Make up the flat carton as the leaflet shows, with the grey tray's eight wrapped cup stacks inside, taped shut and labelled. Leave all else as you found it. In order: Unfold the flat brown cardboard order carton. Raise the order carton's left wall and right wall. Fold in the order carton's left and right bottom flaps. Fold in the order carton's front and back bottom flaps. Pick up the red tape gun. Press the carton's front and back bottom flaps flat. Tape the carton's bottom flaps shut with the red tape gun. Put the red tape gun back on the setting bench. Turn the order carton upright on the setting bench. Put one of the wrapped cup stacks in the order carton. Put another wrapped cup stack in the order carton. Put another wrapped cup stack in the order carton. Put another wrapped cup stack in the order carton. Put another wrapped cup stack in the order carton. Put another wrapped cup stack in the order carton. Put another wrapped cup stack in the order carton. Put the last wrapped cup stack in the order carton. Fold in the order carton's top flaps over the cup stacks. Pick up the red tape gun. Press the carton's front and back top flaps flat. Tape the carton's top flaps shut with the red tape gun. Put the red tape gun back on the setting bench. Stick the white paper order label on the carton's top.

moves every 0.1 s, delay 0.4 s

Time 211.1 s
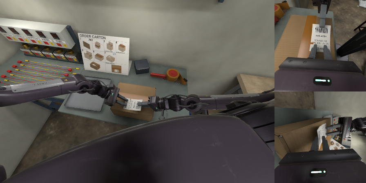C560 R504645307415550516451413509012e622566278 L484647311575565486482500402022e392556271 E483560

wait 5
R509497498
R518495498500498500500
R519496505500493499500
R516498515500488498500
R514499521500485498500 L498505498
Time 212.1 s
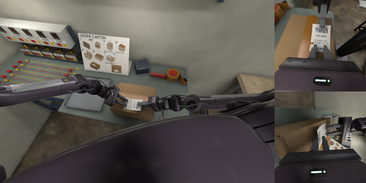C560 R504644307415550516451413509012e623564278 L484647311575565486482500402022e392556271 E483560

R513500524500484498500
R513500524500483498500
R513500522500484498500
R511502517500487498500 L498504497
R508504512500491498500
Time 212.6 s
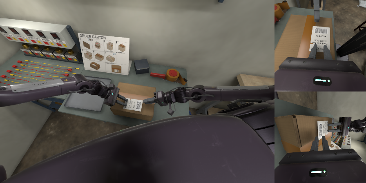C560 R514643314415552500448415499012e622560280 L484647311575565486482500402022e392556271 E483560

R505508506500495498500 L499504497
R503510502501498498500 L501504497
R501506500 L511504495
R501504500 L521504494
L527504494
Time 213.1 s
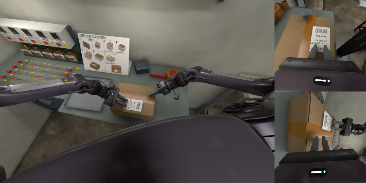C560 R520645324419554480447416487012e618569285 L484647311575565486482500402022e392556270 E483560

L528504493
L529504492
L532504492e515507511
R497501498 L530502493e515506511
R497496499500500499533 L520498495501500500538e510503507
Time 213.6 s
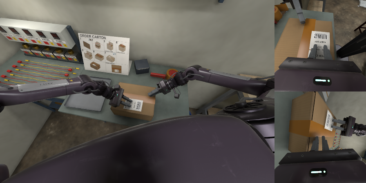C560 R521646325419555479447417486011e618569286 L493647310574565486482500402023e396559274 E483560

R497486500500500499500 L505488496501500500500e500495501
R498476503500500501500 L491477499e490486494
R500473507500500503500 L475472502e483479489
R500474512499500504500 L464471505
R500476515499500504500 L458471506
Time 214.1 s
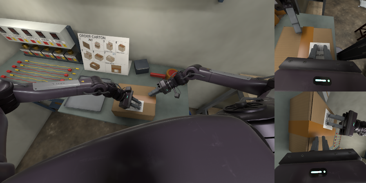C560 R521645325420556479446417486012e618568285 L506647306574565486481500402022e400560277 E483560

R500478516499500505500 L458471507
R500481514499500504500 L464475506
R500485510499500503500 L473481504
R500492505 L485490501
R500497500
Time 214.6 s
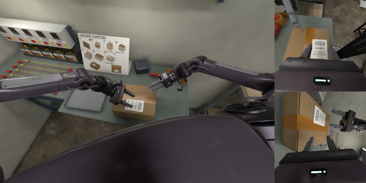C560 R521632331417551478450414487044e619565286 L492633309574566487482501402061e391550270 E483560

L499500499
hold
hold
hold
L499500498
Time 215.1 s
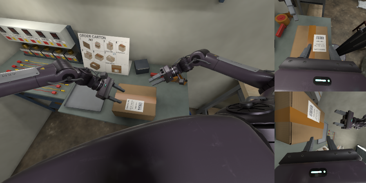C560 R521626336415547478454412488044e618566287 L481625311574566486482500402060e386545263 E483560

R499500497
L499500498
hold
hold
hold
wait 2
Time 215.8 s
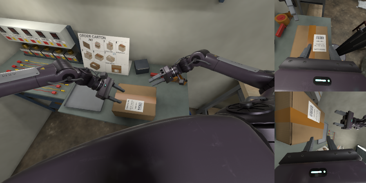C560 R521626335415547478454412488044e618566287 L480625311574566486482500402060e386545263 E483560

hold
hold
hold
hold
hold
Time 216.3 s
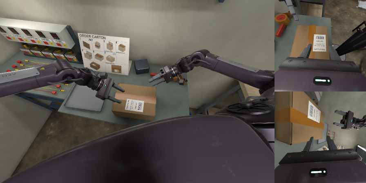C560 R521626335415547478454412488044e618566287 L480625311574566486482500402060e386545263 E483560

hold
hold
hold
hold
hold
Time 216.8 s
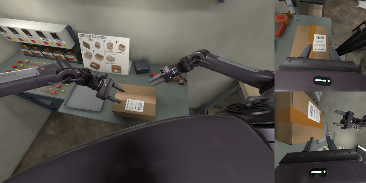C560 R521626335415547478454412488044e618566287 L480625311574566486482500402060e386545263 E483560

done
